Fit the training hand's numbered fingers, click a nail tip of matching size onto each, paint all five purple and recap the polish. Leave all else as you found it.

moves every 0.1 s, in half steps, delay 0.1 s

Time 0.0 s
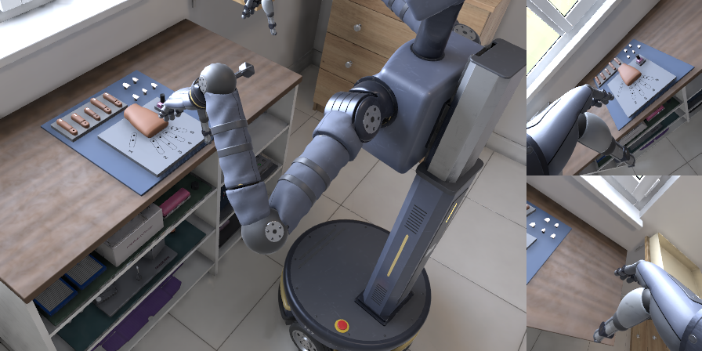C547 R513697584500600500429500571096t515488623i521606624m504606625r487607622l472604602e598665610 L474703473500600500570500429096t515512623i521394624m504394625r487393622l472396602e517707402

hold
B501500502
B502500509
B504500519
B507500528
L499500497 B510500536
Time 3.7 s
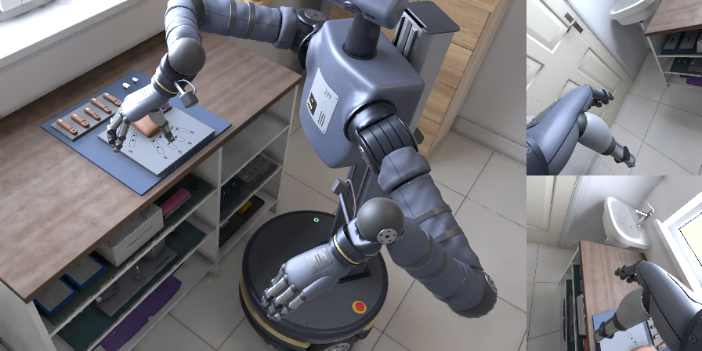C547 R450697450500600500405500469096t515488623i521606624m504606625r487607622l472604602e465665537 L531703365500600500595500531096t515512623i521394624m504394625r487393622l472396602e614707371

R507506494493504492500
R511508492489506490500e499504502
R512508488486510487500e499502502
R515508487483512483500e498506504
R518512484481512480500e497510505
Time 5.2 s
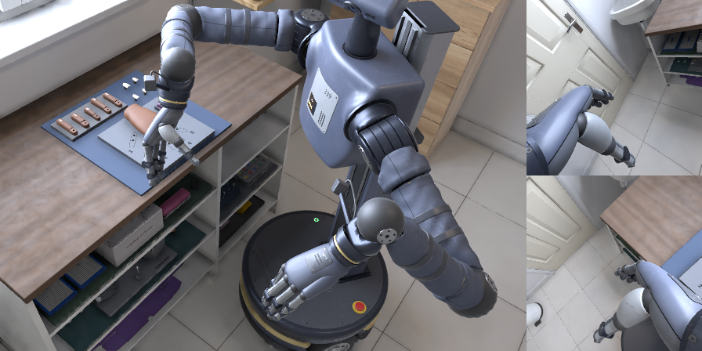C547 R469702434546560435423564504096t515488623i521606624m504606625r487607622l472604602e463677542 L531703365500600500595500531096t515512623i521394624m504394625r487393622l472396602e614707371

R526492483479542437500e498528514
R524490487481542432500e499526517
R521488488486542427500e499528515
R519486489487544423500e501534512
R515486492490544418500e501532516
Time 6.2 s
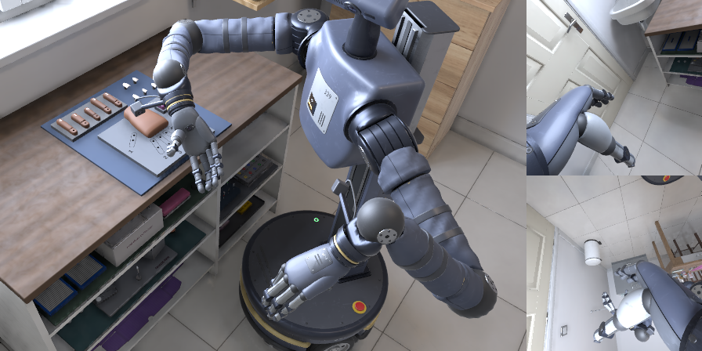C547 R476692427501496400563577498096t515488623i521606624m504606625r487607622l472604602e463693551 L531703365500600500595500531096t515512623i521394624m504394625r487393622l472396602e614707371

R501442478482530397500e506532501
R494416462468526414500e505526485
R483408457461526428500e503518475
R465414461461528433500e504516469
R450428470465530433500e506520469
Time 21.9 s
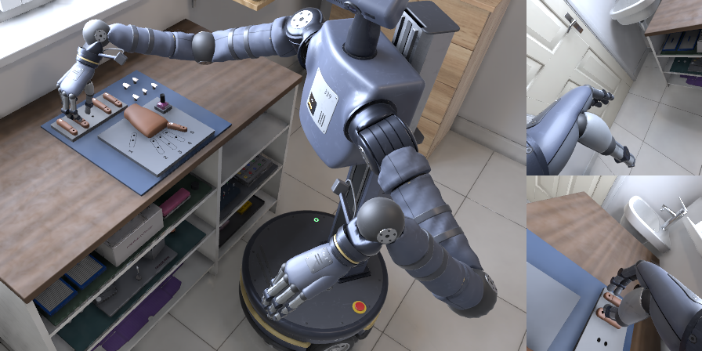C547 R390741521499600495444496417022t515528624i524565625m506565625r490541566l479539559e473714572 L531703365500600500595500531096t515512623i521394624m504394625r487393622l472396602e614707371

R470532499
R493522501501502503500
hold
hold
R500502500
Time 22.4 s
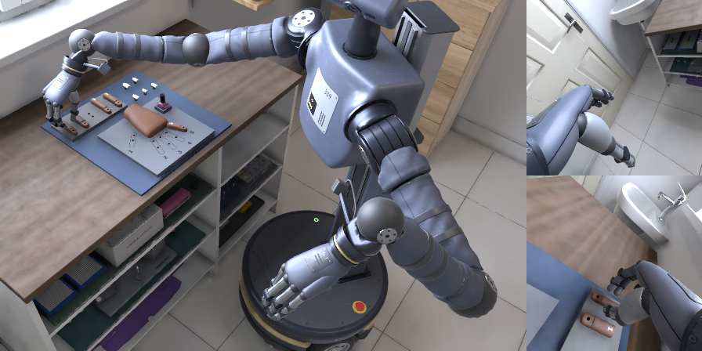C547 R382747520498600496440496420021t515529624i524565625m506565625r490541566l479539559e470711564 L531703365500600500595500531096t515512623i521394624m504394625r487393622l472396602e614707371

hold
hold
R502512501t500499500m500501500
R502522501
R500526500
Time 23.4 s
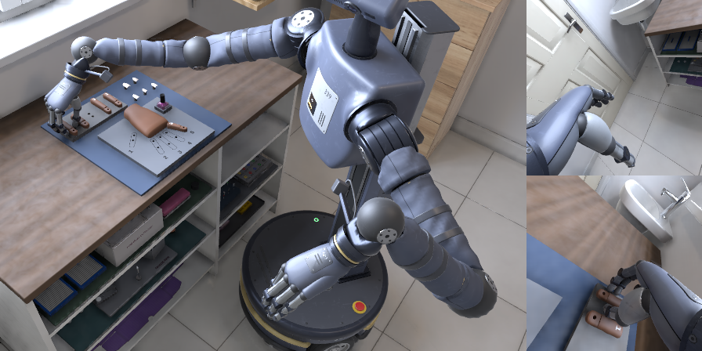C547 R382752520498600496440496420023t515528624i524565625m506566625r490541566l479539559e470713563 L531703365500600500595500531096t515512623i521394624m504394625r487393622l472396602e614707371

Rt500504500i500498501m500495500
Rt500505500i500497501
Rt500505500i500496500m500494500
Rt500504500i500494500m500494500
Rt500499500i500494500m500499500
Rt500501500i500498500m500498499
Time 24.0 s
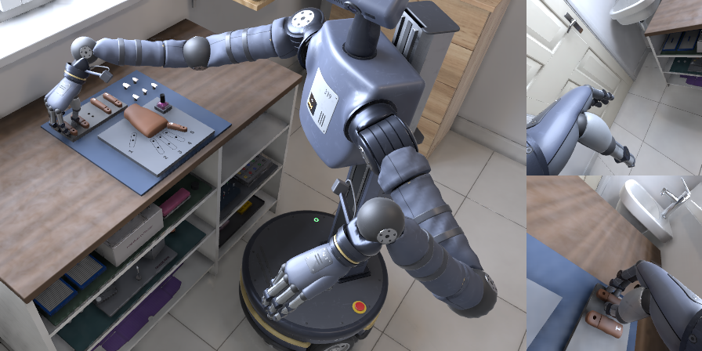C547 R382752520498600496440496420014t515531625i524560626m507560626r490541566l479539559e470713563 L531703365500600500595500531096t515512623i521394624m504394625r487393622l472396602e614707371

Rt501507498i499499499m500496498r500500499
Rt501512497i499497498m499494498r500500497l500500497
hold
Rr500500497
R500498500i499496499r500500497l501501498
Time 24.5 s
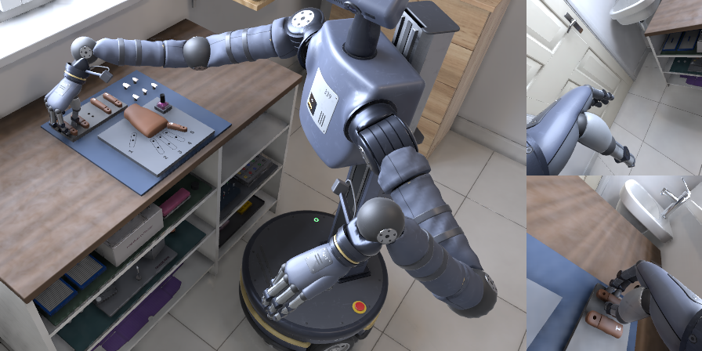C547 R382752520498600497440496420012t515532624i524560625m506560626r490541563l479539557e470713563 L531703365500600500595500531096t515512623i521394624m504394625r487393622l472396602e614707371

R500490500l501501498
R502478501r500500497l500501498
R510458502
R522442501r500501497l500500498
R547442500500498500500
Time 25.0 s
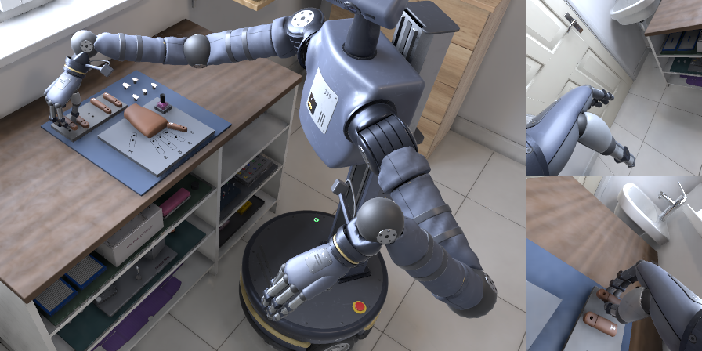C547 R383746520498600497440496420012t515532624i523560626m506560626r490541559l479541554e470712565 L531703365500600500595500531096t515512623i521394624m504394625r487393622l472396602e614707371

R573454499500496500500r500501498l500501498
R590474501500494500500
R599490500499494497500r499501498l500501499
R602498499499494497500
R603500498499494497500
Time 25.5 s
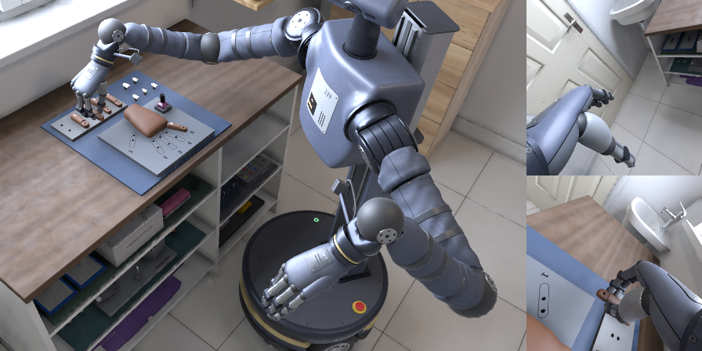C547 R405737520498600497444496418012t515532624i523560626m506560626r490542556l478542552e479719580 L531703365500600500595500531096t515512623i521394624m504394625r487393622l472396602e614707371

R605502498499494497500
R605502498499494497500
R602500499498494499500
R602500499498494499500e544498552
R602500499499494497500
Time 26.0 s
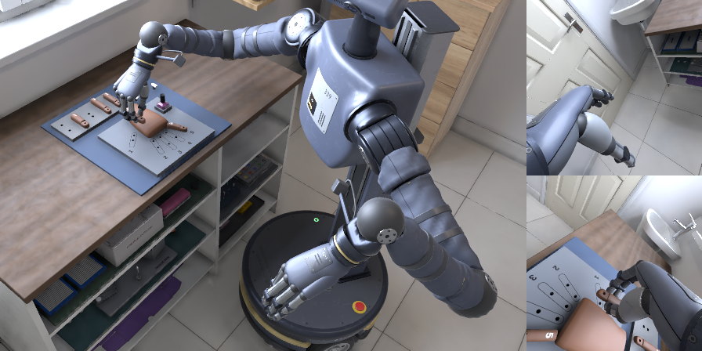C547 R434737519498600496448495415012t515532624i523560626m506560626r490542556l478542551e492724595 L531703365500600500595500531096t515512623i521394624m504394625r487393622l472396602e614707371

R600502498499494497500
R591516499501494498500
R573530499501496498500
R542532500
R513526500
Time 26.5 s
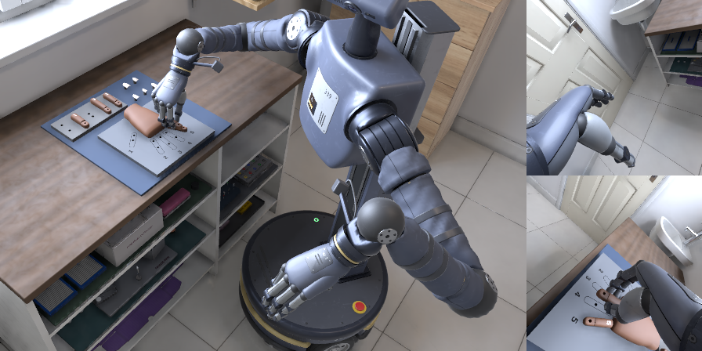C547 R457742519499600496452496412012t515532624i523560626m506560626r490542556l478542551e503723606 L531703365500600500595500531096t515512623i521394624m504394625r487393622l472396602e614707371

R500514500t500509497r500501500
hold
hold
R501510498501496503500
R501522498503492504500
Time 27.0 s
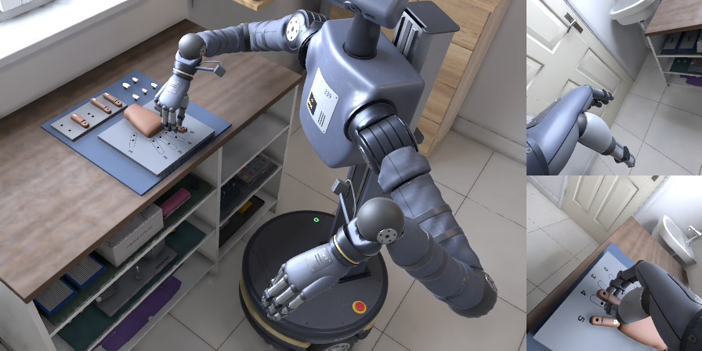C547 R458744519499600496452496412012t515532624i523560626m506560626r490543556l478542551e506724607 L531703365500600500595500531096t515512623i521394624m504394625r487393622l472396602e614707371

R501524498503494504500
R500522500
R500516500502498501500
R500510500
R498506499
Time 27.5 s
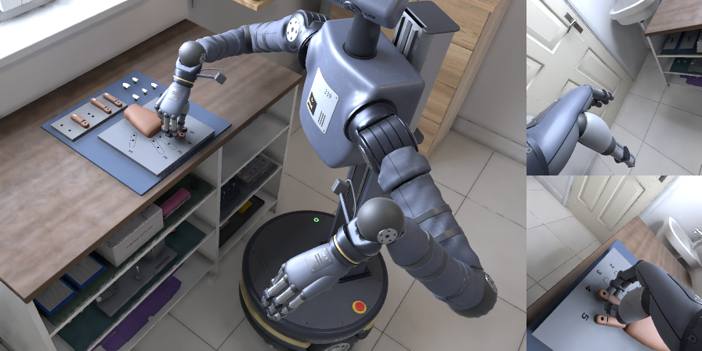C547 R458750519497600498456497410012t515532624i523560626m506560626r490543556l478542551e507726607 L531703365500600500595500531096t515512623i521394624m504394625r487393622l472396602e614707371

hold
hold
hold
R502502501
R500504500
R500506500
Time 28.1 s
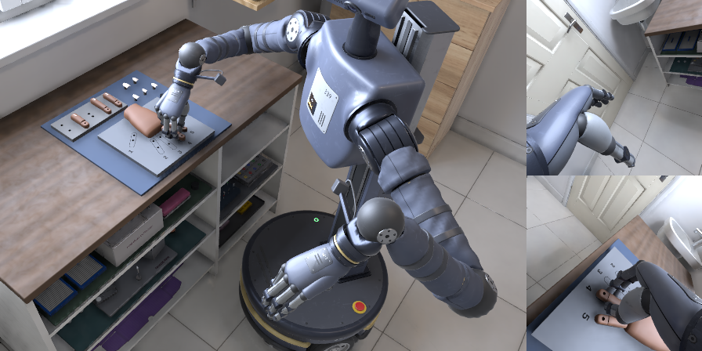C547 R458751519497600498456497410012t515532624i523560626m506560626r490543556l478542551e507726607 L531703365500600500595500531096t515512623i521394624m504394625r487393622l472396602e614707371

R500506500
hold
hold
hold
Rt500505499i500498499m500497499
Rt501500500i500499500m500499500
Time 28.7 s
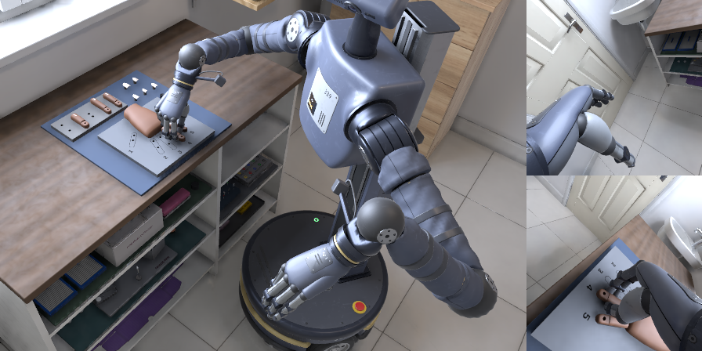C547 R458752519497600498456497410012t515532624i523560626m506560626r490543556l478542551e508726607 L531703365500600500595500531096t515512623i521394624m504394625r487393622l472396602e614707371

Rt500499500i500502500m500502500
Rt500498500i500503500m500503500
Rt500497500i500504500m500504500
Rt500497500m500503500
Rt500499500i500503500m500503500r500498503l501498502
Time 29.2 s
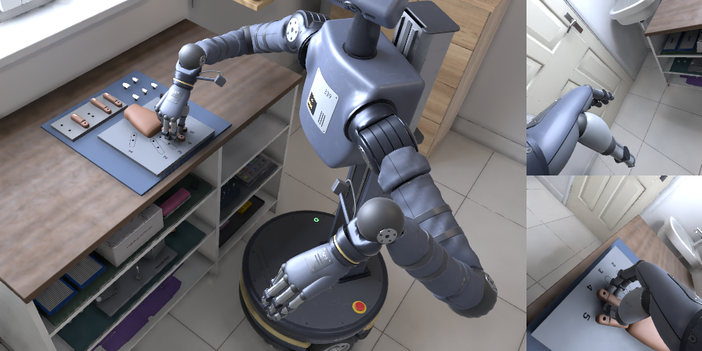C547 R458752519497600498456497410020t515529625i523564626m506563626r490543556l478542551e508726607 L531703365500600500595500531096t515512623i521394624m504394625r487393622l472396602e614707371

Rr500497503l500498503
Ri500501500m500501499r500497503l500498503
Rr500498503l501498503
R500490500r500500502l501499502
R497474501r500500502l501500502
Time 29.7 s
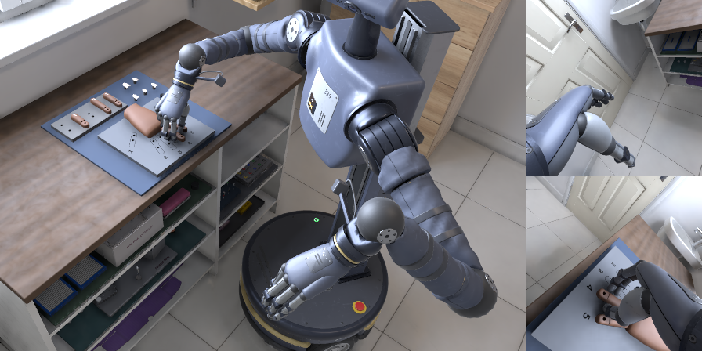C547 R458752519497600498456497410022t515528625i523566626m506565625r490539561l478539556e508726607 L531703365500600500595500531096t515512623i521394624m504394625r487393622l472396602e614707371

R483458508500502500500r500500502
R461442517500504500500r500500502l501500502
R435448529498506499500r500500502l500500502
R415474540498508499500r500500502
R406494544498508499500l500500501
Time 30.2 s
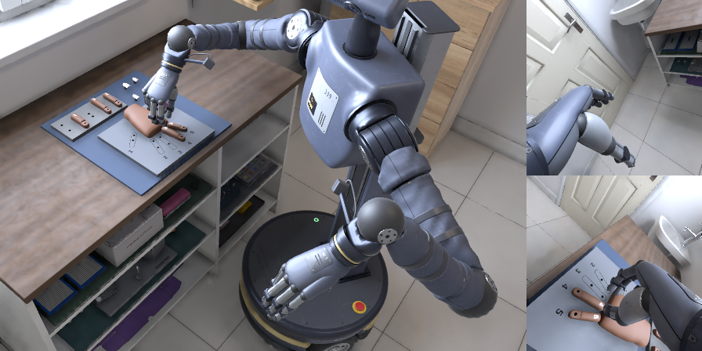C547 R447740523497600497453496412022t515528625i523566626m506566625r490539564l479539558e502722607 L531703365500600500595500531096t515512623i521394624m504394625r487393622l472396602e614707371

R404500545500508500500r500501501l500500501
R404502545500510500500r500501501
R404502543500510500500
R404500543500510500500r500500501
R404500543500510500500
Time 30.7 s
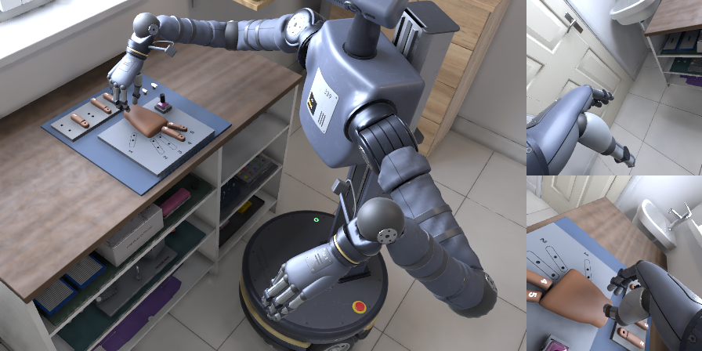C547 R421740536498600497446497416022t515528625i523566626m506566625r490540566l478539559e495720602 L531703365500600500595500531096t515512623i521394624m504394625r487393622l472396602e614707371

R410510542500508500500
R420526538499506502500
R443534526499506502500
R474530512
R495518502
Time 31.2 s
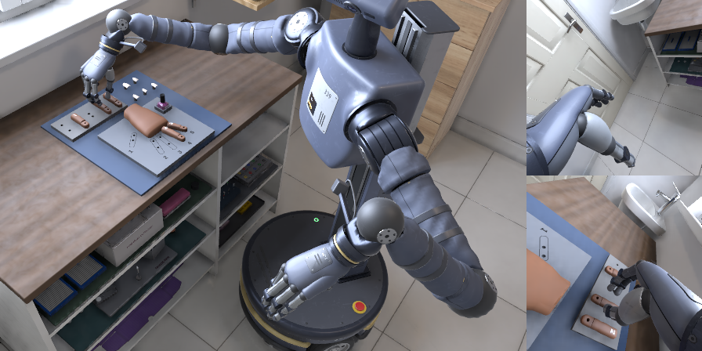C547 R401745545499600496440496420022t515528625i523566626m506566625r490540566l478539559e486718592 L531703365500600500595500531096t515512623i521394624m504394625r487393622l472396602e614707371

R503508499502500501500
hold
hold
hold
R499512502
R500522500
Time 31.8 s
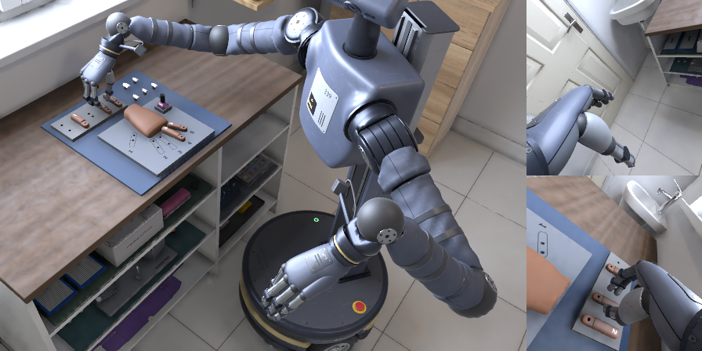C547 R401747545498600497440496420022t515528625i523566626m506566625r490540566l478539559e486719592 L531703365500600500595500531096t515512623i521394624m504394625r487393622l472396602e614707371

R500526500
R500522500
R500514500
hold
Rt500499500
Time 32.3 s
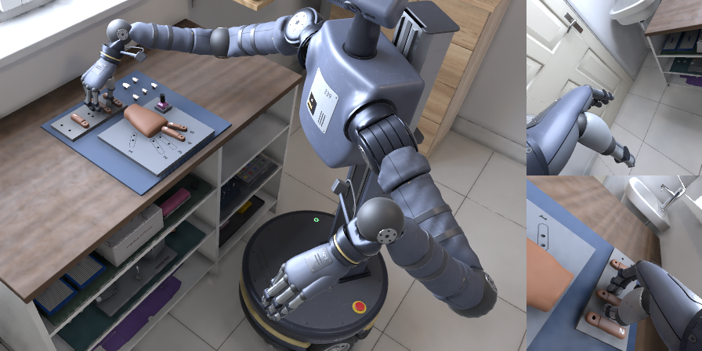C547 R401752545498600497440496420022t515528625i523566626m506566625r490540566l478539559e487721592 L531703365500600500595500531096t515512623i521394624m504394625r487393622l472396602e614707371

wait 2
Rt500504500i500495500m500496500
Rt500505500i500494500m500495500
Rt500505500i500494500m500495500
R500500500t500505500i500494500m500495500
Rt500502499i500498499m500499499
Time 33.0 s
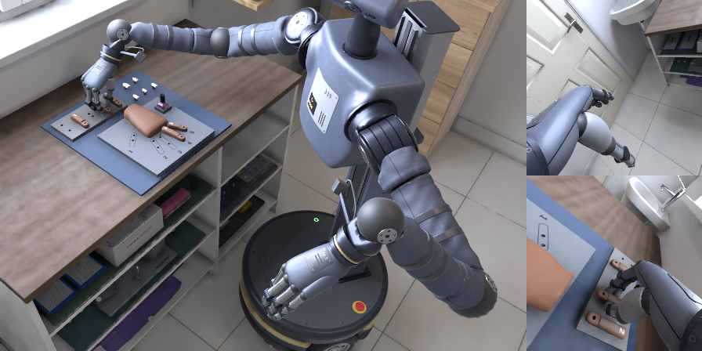C547 R401752545498600497440496420014t515531625i524560626m506561626r490540566l478539559e487721592 L531703365500600500595500531096t515512623i521394624m504394625r487393622l472396602e614707371

Rt501506498i500497499m500498499r500500499l501501499
Rt501510497i499496498m500497498r500500497l501501497
hold
R500498500i499495498m500496498r500500497l501500497
R500490500r500500497
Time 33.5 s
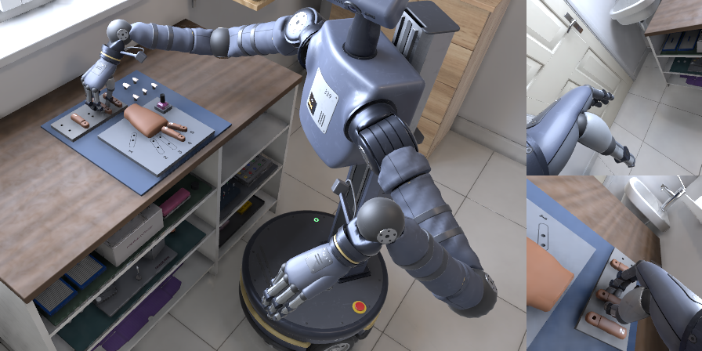C547 R401752545498600497440496420013t515532624i524559625m506561625r490540563l479540557e487721592 L531703365500600500595500531096t515512623i521394624m504394625r487393622l472396602e614707371

R501478498r500500497l500500498
R507460494
R518446491r500501497l500500498
R539442478500502500500
R558448466500504500500r500501497l500501498
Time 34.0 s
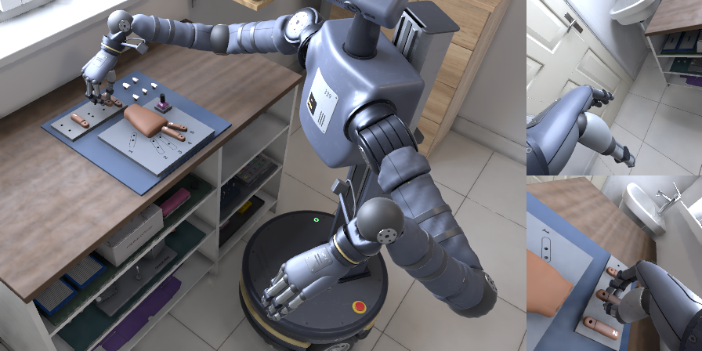C547 R404743543498600497440496420012t515532624i524559625m506560625r490540559l479540554e486719593 L531703365500600500595500531096t515512623i521394624m504394625r487393622l472396602e614707371

R572470454500504500500
R580490447498504499500
R585500447499506497500r499501499l500501499
R585500447
R585500447498504499500
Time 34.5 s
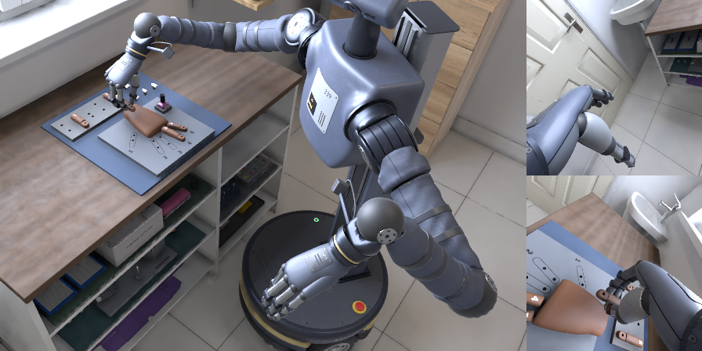C547 R424737530498600497436496423012t515532624i524559625m506560625r490541557l478541551e493720600 L531703365500600500595500531096t515512623i521394624m504394625r487393622l472396602e614707371

R583500446498506499500r500502499
R583500446
R582502448501504498500
R573516453501504498500
R561532460498504499500
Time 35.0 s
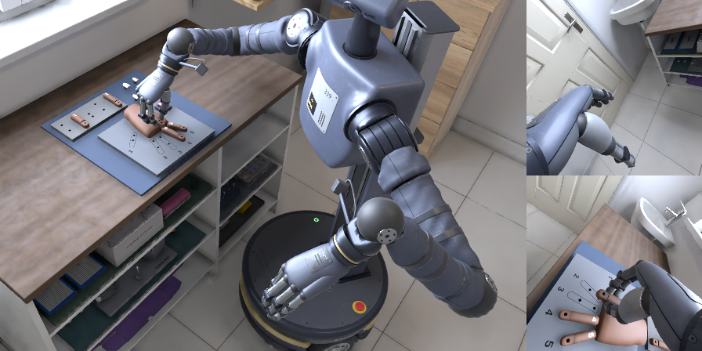C547 R447738515498600497433496426012t515532624i524559625m506560625r490543556l478541551e497724600 L531703365500600500595500531096t515512623i521394624m504394625r487393622l472396602e614707371

R534532479498502499500
R511524494
R500514500
hold
R500500500
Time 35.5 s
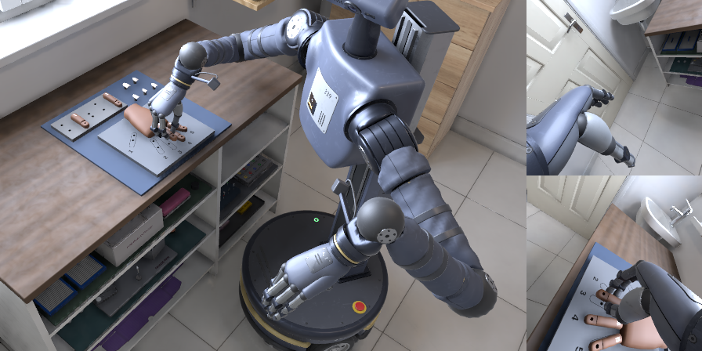C547 R453744511499600496432496427012t515532624i524559625m506560625r490543556l478541551e500729599 L531703365500600500595500531096t515512623i521394624m504394625r487393622l472396602e614707371

hold
R500502500
R500512500504502500500
R501522498507502499500
R499522497507502499500
R498520499
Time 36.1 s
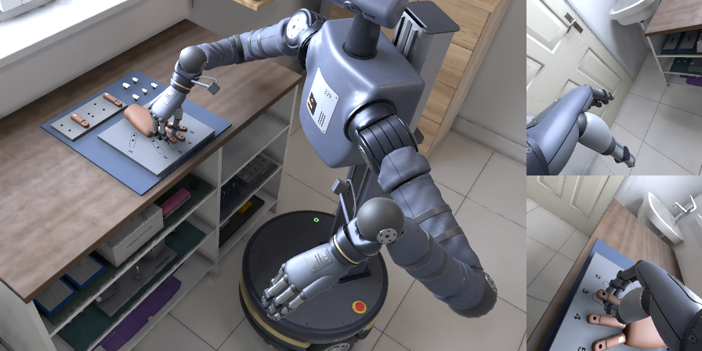C547 R454747511499600499431499427012t515532624i524559625m506560625r490543556l478541551e500729598 L531703365500600500595500531096t515512623i521394624m504394625r487393622l472396602e614707371

R500516500
R500512500t502510497m500497499
R500506500
hold
hold
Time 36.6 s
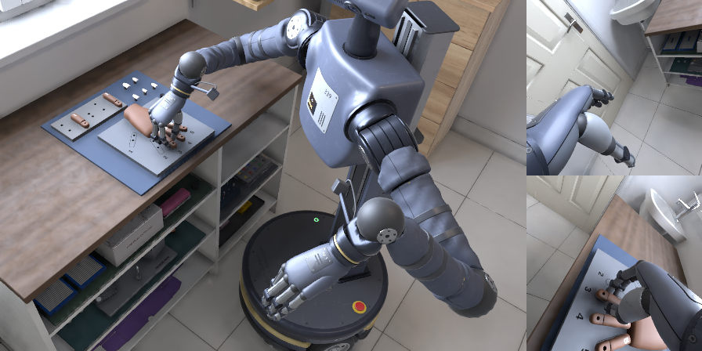C547 R453751511499600500431500428012t515533624i524559625m506561625r490543556l478541551e500731598 L531703365500600500595500531096t515512623i521394624m504394625r487393622l472396602e614707371

R500502500
R500504500
R500506500
R500506500
hold
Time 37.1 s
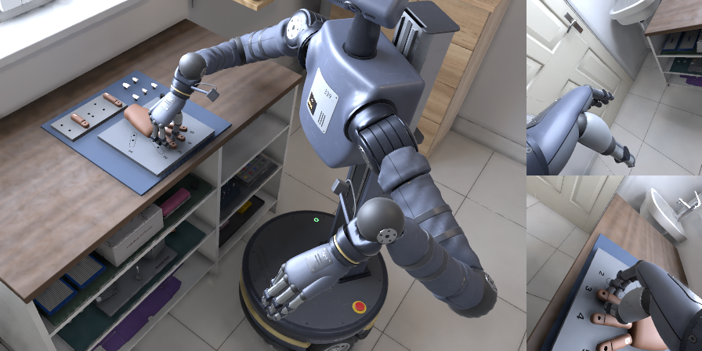C547 R453752511499600500431500428012t515533624i524559625m507561625r490543556l478541551e501731598 L531703365500600500595500531096t515512623i521394624m504394625r487393622l472396602e614707371

hold
Rt501507498i499496499
Rt500502500i500499500m500499500
Rt500499500i500501500m500501500
Rt500498500i500502500m500502500
Rt500497500i500504500m500504500
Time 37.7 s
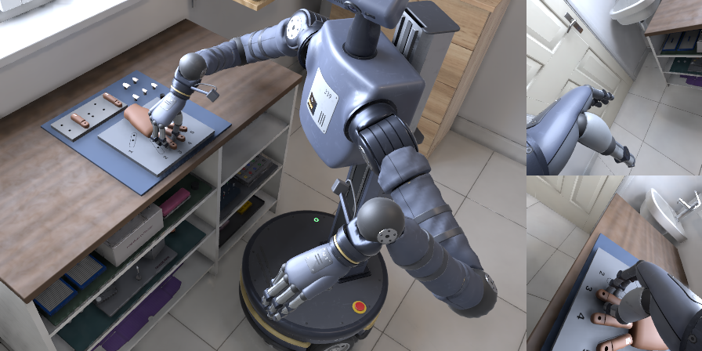C547 R453752511499600500431500428015t515531625i524560626m507561625r490543556l478541551e501731598 L531703365500600500595500531096t515512623i521394624m504394625r487393622l472396602e614707371

hold
Ri500503500r500499501l500499501
Rr500499502l501499502
R500496500
R500484500r500500502
R496468505l500500502
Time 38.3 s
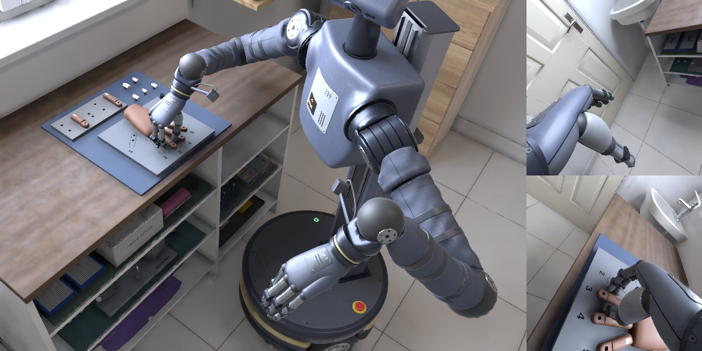C547 R453752511499600500431500428021t515529625i524565626m507565625r490542558l478540553e501731598 L531703365500600500595500531096t515512623i521394624m504394625r487393622l472396602e614707371

R477448520r500500502e483482503
R458438538500498500500r500497504l501498503
R441460554498494499500r500498504l501498503
R428486568497494501500r500498504l501499503
R422498572497494501500r500500502l500500502
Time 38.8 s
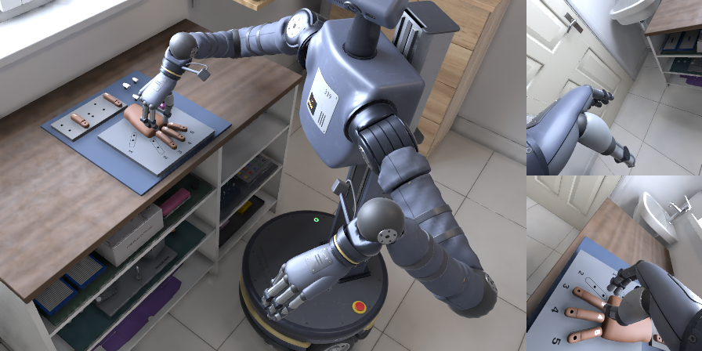C547 R445740518499600500432499426021t515528625i524565626m507565625r490540562l479539556e497725600 L531703365500600500595500531096t515512623i521394624m504394625r487393622l472396602e614707371

R422500572499494502500r500500502
R422500572499494502500l500500501
R422500572497494501500r500500502l500500501
R422502572497494501500
R423504570499494502500
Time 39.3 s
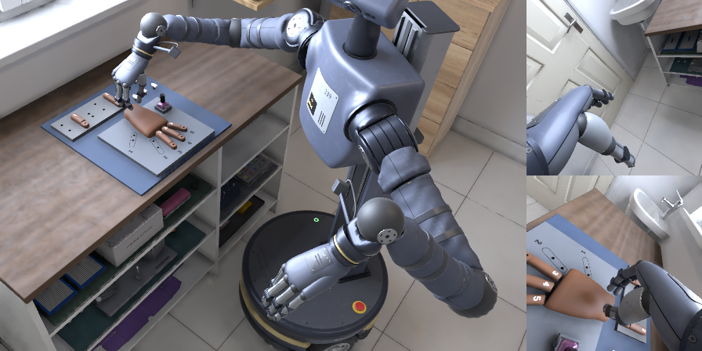C547 R424740538499600497437497422021t515528625i524565626m507565625r490540565l479539559e497719604 L531703365500600500595500531096t515512623i521394624m504394625r487393622l472396602e614707371

R431518562500494500500
R445532551500496500500
R468534529
R491526509
R500514500
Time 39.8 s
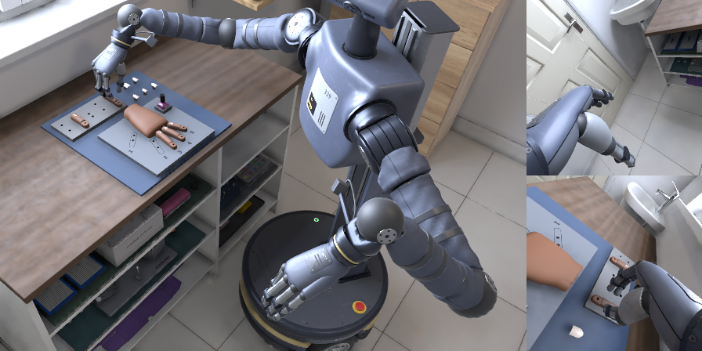C547 R407745553499600496440496420021t515528625i524565626m507565625r490540566l478539559e492718600 L531703365500600500595500531096t515512623i521394624m504394625r487393622l472396602e614707371

hold
R500500500
hold
Ri500501500m500501500
R500510500
R500520500
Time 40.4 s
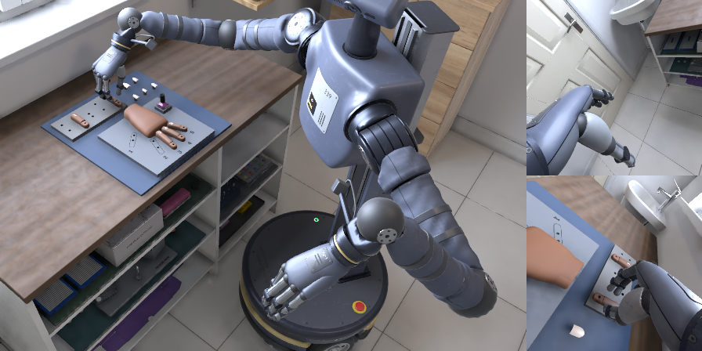C547 R407747553498600497440496420022t515528625i524565626m507565625r490540566l478539559e493719600 L531703365500600500595500531096t515512623i521394624m504394625r487393622l472396602e614707371

R500524500
R500522500
R500514500
hold
hold
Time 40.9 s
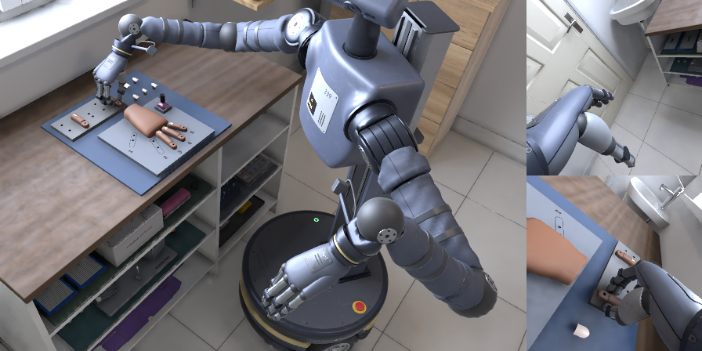C547 R407752553499600497440496420022t515528625i524566626m507566625r490540566l478539559e493721600 L531703365500600500595500531096t515512623i521394624m504394625r487393622l472396602e614707371

Rt500505500i500495500m500496500
Rt500506500m500495500
Ri500494500m500495500
Ri500494500m500495500
Rt500503499i500498499m500499499
Rt501509497i499498498m499498498r500501498l500501499
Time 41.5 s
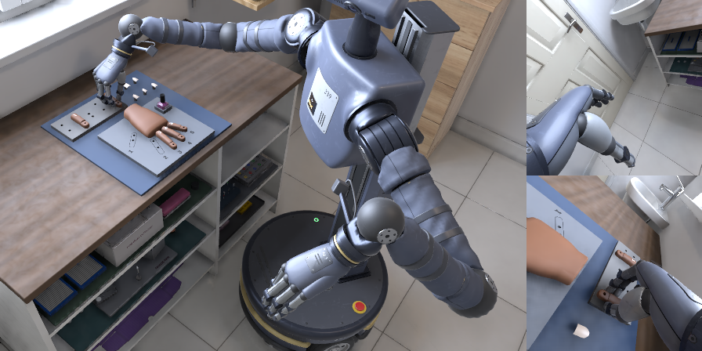C547 R407752553498600497440496420014t515532625i524560626m507561626r490540566l478539559e493721600 L531703365500600500595500531096t515512623i521394624m504394625r487393622l472396602e614707371

Rt501511496i499498498m499497498r500500497l501501497
Rt501510497i499496499r500500497
R500498500t501508498r500500497l501501497
R500488500r500500497
R503474499t500508498r500500497l500500498
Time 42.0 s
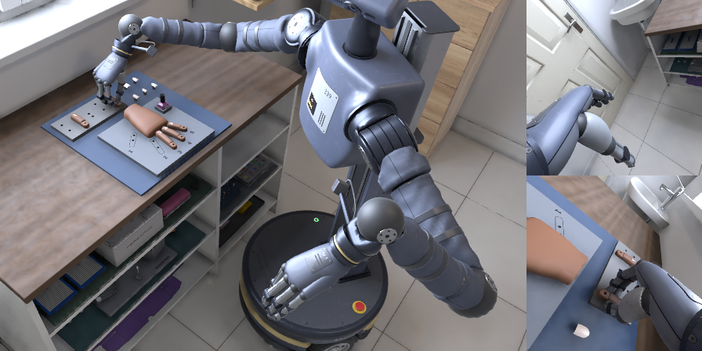C547 R407752553499600497440496420012t515534624i524561626m506561625r490540563l479540556e493721600 L531703365500600500595500531096t515512623i521394624m504394625r487393622l472396602e614707371

R510450489500502500500r500500497l500500498
R520434476500506500500
R539442454500510500500r500501497l500501498
R558462432500514500500
R569482420500518500500
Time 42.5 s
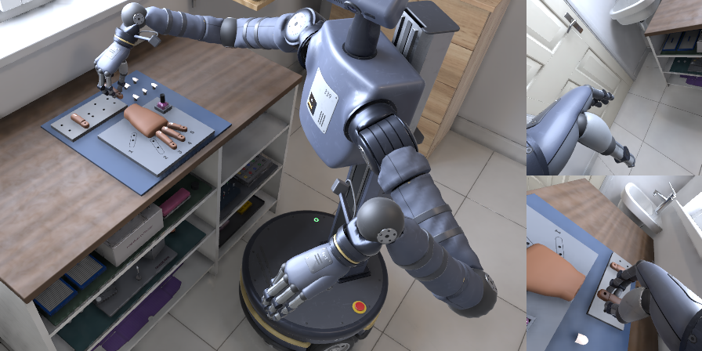C547 R412740548498600497437496423012t515533624i524561626m506561625r490540558l479541553e493718602 L531703365500600500595500531096t515512623i521394624m504394625r487393622l472396602e614707371

R570494416498520499500r499501499l500501499
R571500414498518499500
R571500414499518497500
R572498412499520497500r500502499
R570500416498520499500
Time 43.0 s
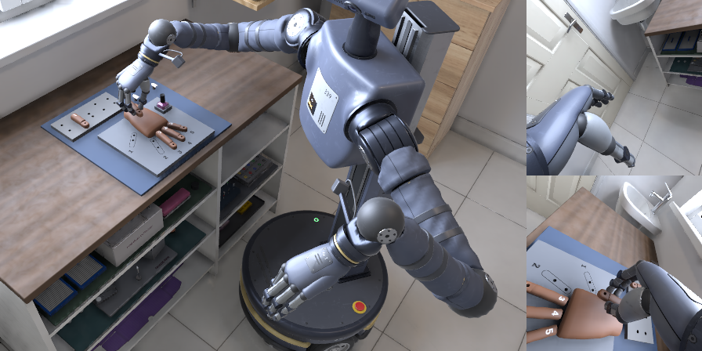C547 R433737522498600497423496436012t515533624i524561626m506561625r490542557l478542551e494724598 L531703365500600500595500531096t515512623i521394624m504394625r487393622l472396602e614707371

R564516424498516499500
R554532437499512497500
R530532463
R510524487500502500500
R502514501
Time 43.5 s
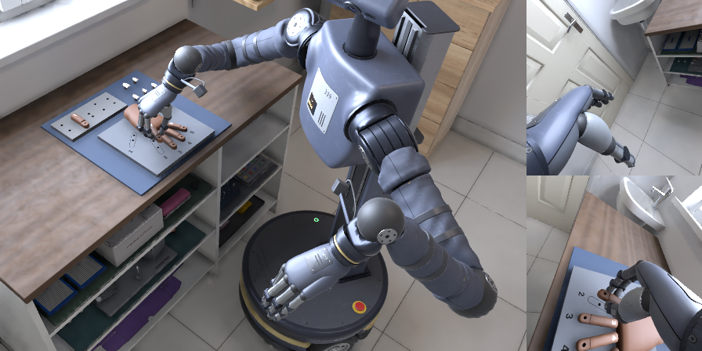C547 R446742507498600497416497445012t515533624i524561626m506561625r490543556l478542551e493731590 L531703365500600500595500531096t515512623i521394624m504394625r487393622l472396602e614707371

hold
hold
R498500499
R500502500
R500512500
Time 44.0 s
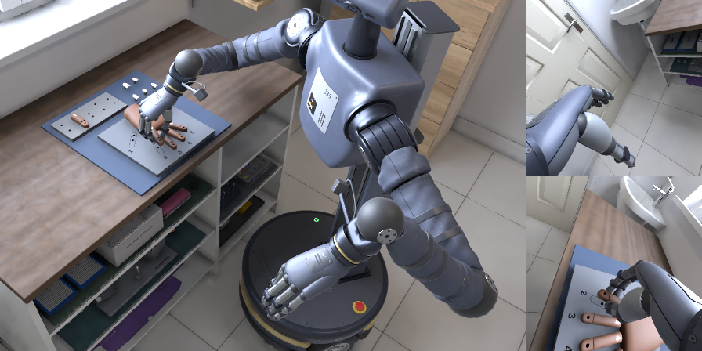C547 R446744507498600497416496446012t515533624i524561626m506561625r490543556l478542551e494731590 L531703365500600500595500531096t515512623i521394624m504394625r487393622l472396602e614707371

R501522498501500503500
R501524498
R503522499
R502518501
R500512500
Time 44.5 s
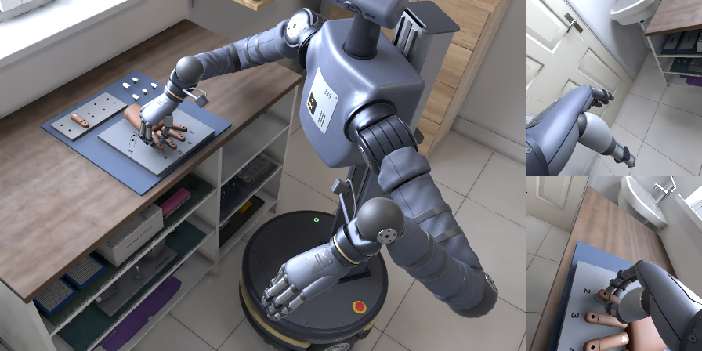C547 R447749506497600497416496445012t515533624i524561626m506561625r490543556l478542551e496733591 L531703365500600500595500531096t515512623i521394624m504394625r487393622l472396602e614707371

hold
hold
hold
R500502500
R500504500
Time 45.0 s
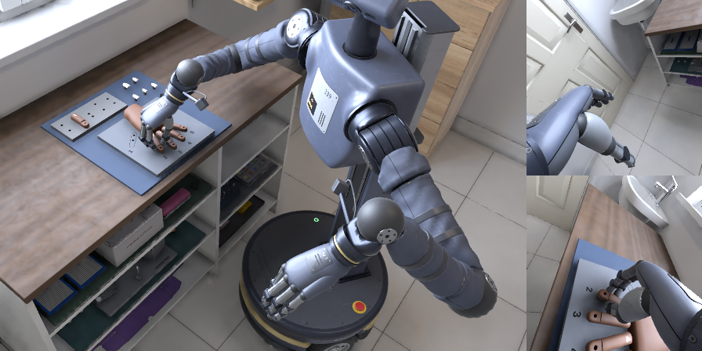C547 R447751506497600497416496445012t515533624i524561626m506561625r490543556l478542551e497733591 L531703365500600500595500531096t515512623i521394624m504394625r487393622l472396602e614707371

R500506500
R500506500
hold
hold
Rt501506499m500497499
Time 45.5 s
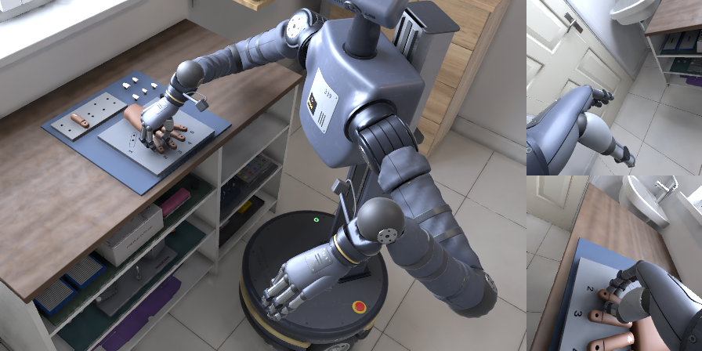C547 R447752506497600497416496445012t515533624i524560625m506561625r490543556l478542551e497734591 L531703365500600500595500531096t515512623i521394624m504394625r487393622l472396602e614707371

Rt500502500i500499500m500499500
Rt500499500i500501500m500501500
Rt500498500i500502500m500502500
Rt500497500i500503500m500503500
Rt500497500i500503500m500503500
Rt500497500m500501500
Rt500497500
